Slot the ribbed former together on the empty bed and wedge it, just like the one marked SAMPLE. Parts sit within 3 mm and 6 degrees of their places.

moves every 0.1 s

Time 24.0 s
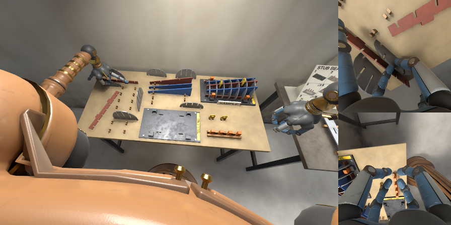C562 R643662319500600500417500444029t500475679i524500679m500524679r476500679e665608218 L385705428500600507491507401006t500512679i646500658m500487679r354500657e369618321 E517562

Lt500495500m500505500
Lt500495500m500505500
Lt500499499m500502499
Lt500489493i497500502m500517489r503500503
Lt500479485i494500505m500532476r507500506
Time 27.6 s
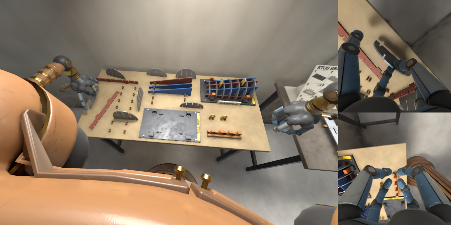C562 R643662319500600500417500444029t500475679i524500679m500524679r476500679e665608218 L363702396506600499401506508000t500508678i616500677m500491678r384500677e350606295 E517562

L500503499
L501502499
L501502499
L501502499
L501501499
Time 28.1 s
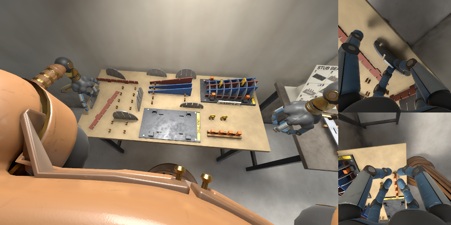C562 R643662319500600500417500444029t500475679i524500679m500524679r476500679e665608218 L363704396506600499401506508000t500508678i616500677m500491678r384500677e350608296 E517562

L500501499
L500501499
L501502499
L500504499500501500500
L500505499
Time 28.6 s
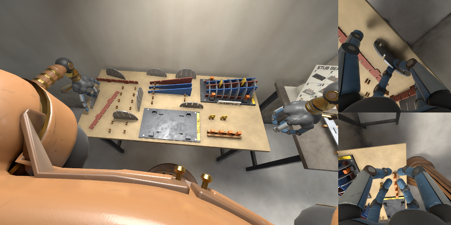C562 R643662320500600500417500444029t500475679i524500679m500524679r476500679e665608219 L362705397506600499401506509000t500507678i616500677m500491678r384500677e350608297 E517562

L500499499500500500500
hold
L500499500
hold
hold
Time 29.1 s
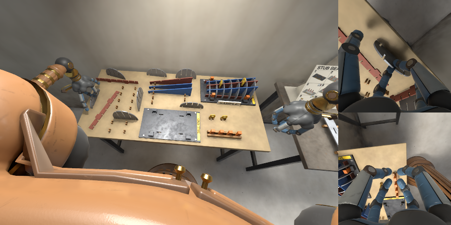C562 R643662320500600500417500444029t500475679i524500679m500524679r476500679e665608218 L363705396506600499401506509000t500508678i616500677m500491678r384500677e351608296 E517562

hold
L501500499t500478485m499532475
Lt500491495m500513492
Lt500501500m500499500
Lt500501500
Lt500502499m500499499
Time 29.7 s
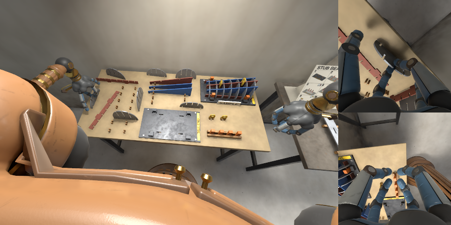C562 R643662320500600500417500444029t500475679i524500679m500524679r476500679e665608219 L363705396506600499401506509002t500510678i616500677m500488679r384500677e350608296 E517562

Lt500502499m500499499
Lt500505500i504500498m500496500r496500498
Lt500506501i516500491m500495501r485500492
Li517500490r480500488
Li516500490r480500488
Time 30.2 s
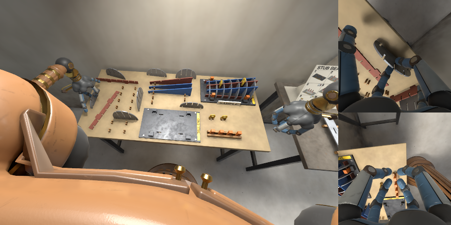C562 R643662319500600500417500444029t500475679i524500679m500524679r476500679e665608218 L363705396506600499401506509014t500517679i631500669m500484679r368500668e351608296 E517562

Li515500489r485500489
Li512500491r491500493
Li508500493r495500495
Lr497500497
Li501500499
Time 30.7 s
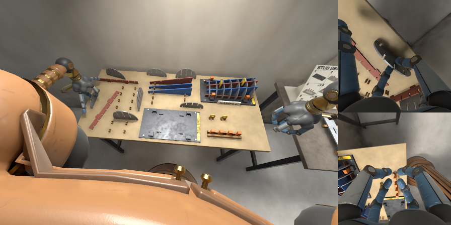C562 R643662319500600500417500444029t500475679i524500679m500524679r476500679e665608218 L363705396506600499401506509014t500517679i642500661m500483679r355500658e351608296 E517562

Li503500497
Li503500497
Li505500496r499500500
hold
L501498499i505500496
L501497499i504500497
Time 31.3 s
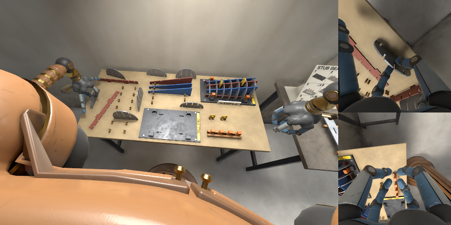C562 R643662319500600500417500444029t500475679i524500679m500524679r476500679e665608218 L363705396506600499401506509014t500517679i645500658m500483679r354500657e351608296 E517562

L500496499i502500498
L500490498
L501482499
L503472504500497500500
L505464510500492500500
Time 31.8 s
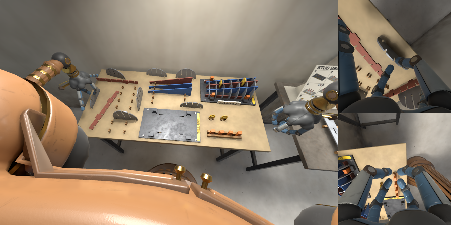C562 R643662319500600500417500444029t500475679i524500679m500524679r476500679e665608219 L364695398506600500400506505014t500517679i644500659m500483679r354500657e349605296 E517562

L513470523499483501500e504488525
L520481536498474501500e512491540
L524487544498470501500
L524487545499470502500
L524487544500470502500
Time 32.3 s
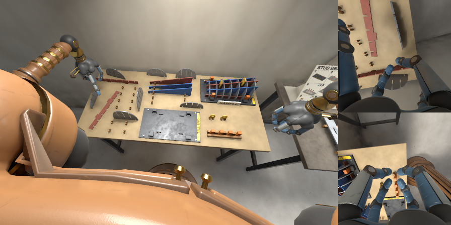C562 R643662319500600500417500444029t500475679i524500679m500524679r476500679e665608218 L374686419504600499410503456014t500517679i644500659m500483679r354500657e356601314 E517562

L522486542500469502500e526495545
L523486542500469502500e528491545
L524485543501470502500e531491544
L524486543501470502500e535491544
L522488542501470502500e538490543
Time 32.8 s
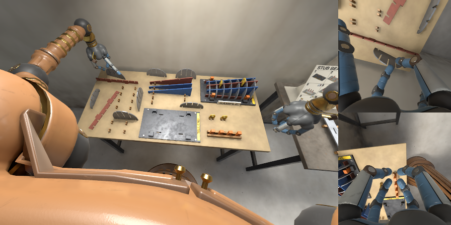C562 R643663319500600500417500444029t500475679i524500679m500524679r476500679e665608218 L387679443502600499450500413014t500517679i644500659m500483679r354500657e371597338 E517562

L518495533501476502500
L512503522501484502500
L505507510501492501500
L501507502
L499504499
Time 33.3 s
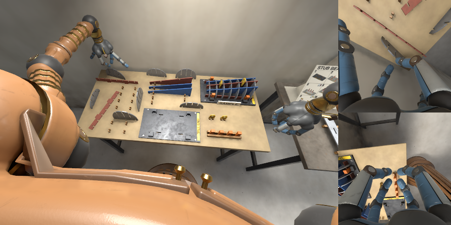C562 R643663319500600500417500444029t500475679i524500679m500524679r476500679e664609217 L391681452500600499470499405014t500517679i644500659m500483679r354500657e383596349 E517562

hold
hold
hold
L500507498
L500516498
L499523498
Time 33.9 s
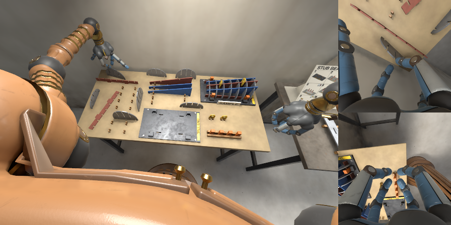C562 R643663319500600500417500444029t500475679i524500679m500524679r476500679e664609218 L391684452500600500469500405014t500517679i644500659m500483679r354500657e384598349 E517562

L499525499
L500522499
L500514499
L500506498
hold
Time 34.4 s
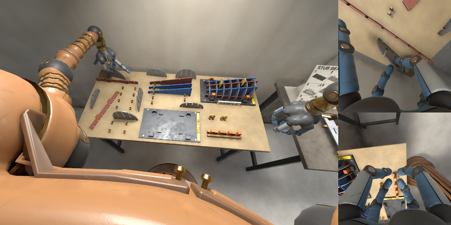C562 R643663319500600500417500444029t500475679i524500679m500524679r476500679e664609217 L391695452500600500469500405014t500517679i644500659m500483679r354500657e388603349 E517562

hold
hold
L500500499t500497500i502500498m500503500
Lt500495500m500505500
Lt500495500m500505500
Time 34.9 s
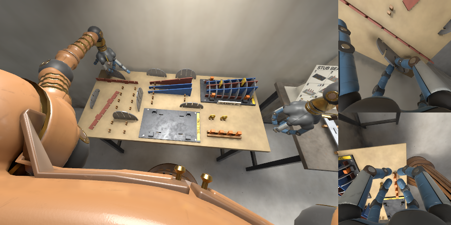C562 R643663319500600500417500444029t500475679i524500679m500524679r476500679e665609218 L391696452500600500469500405008t500513679i643500660m500486679r354500657e388603349 E517562

Lt500495500m500506500
Lt500495500m500506500
Lm500506499
Lt500490493i501500499m500517489r502500502
Lt500479485i498500502m500531476r505500505
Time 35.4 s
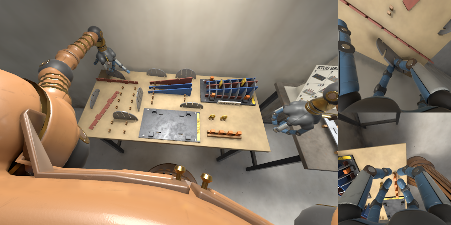C562 R643663319500600500417500444029t500475679i524500679m500524679r476500679e665609218 L391695452500600500469500405000t500510680i643500660m500490680r354500658e388603350 E517562

Lt500472477i494500505m500540464r509500508
Lt500473479i492500506m499539466r508500507
L500497498t500472480i492500506m499540467r508500506
L500494498t500473480i494500504r508500506
L500487498t500475482i498500501m499537470r506500504e498492502
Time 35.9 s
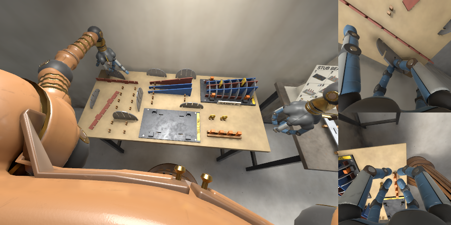C562 R643663319500600500417500444029t500475679i524500679m500524679r476500679e665608217 L391695452500600500470500405000t500509678i628500672m500491679r369500670e388603349 E517562

L501478499t500480487i499500501m500530478r504500502
L501462499t500485491i500500499m500522485r503500502
L505450497t500483489i502500499m499526482r505500503
L520455489500501500500t500480486i501500499m499529478e486486495
L539471480500503500500t500477484i498500501m499533474r501500500e488495493
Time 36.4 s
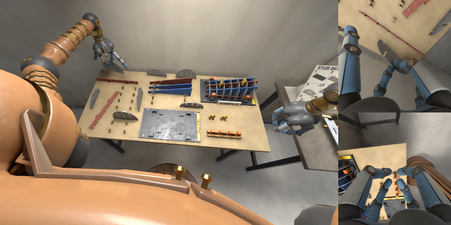C562 R643662319500600500417500444029t500475679i524500679m500524679r476500679e665608217 L397676449499600501468501405000t500509678i626500673m500491679r376500674e380596346 E517562

L551486475499505499500t500474482i500500499m500536471r500500499e494503494
L557495474499506499500t500472479m500540466r501500500e500508497
L558498474499506499500r504500502e504509500
L558498473499505499500t500473480r506500503e506509501
L557498473499505499500e509509504
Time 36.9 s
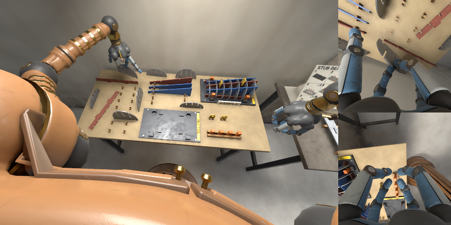C562 R643662319500600500417500444029t500475679i524500679m500524679r476500679e665608217 L427674435499600501459500409000t500509678i622500675m500491678r380500675e377599342 E517562

L558499472499506499500e512509506
L558499473499506499500r503500501e515508508
L557498473499505499500e517507510
L557498473499505499500e519507512
L557498473500506500500e522507513
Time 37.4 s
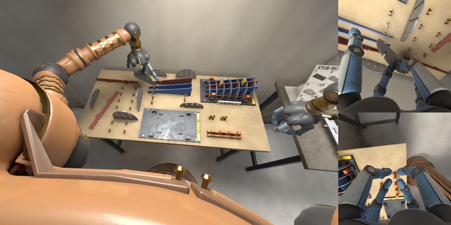C562 R643662319500600500417500444029t500475679i524500679m500524679r476500679e664608218 L458674421500600500450500413000t500509678i622500675m500491678r384500677e384604346 E517562

L557498473500506500500e524506514
L556498473499505499500e526505515
L556498473499505499500e529505516
L556498473500506499500e532505516
L556498473500506499500e534505516
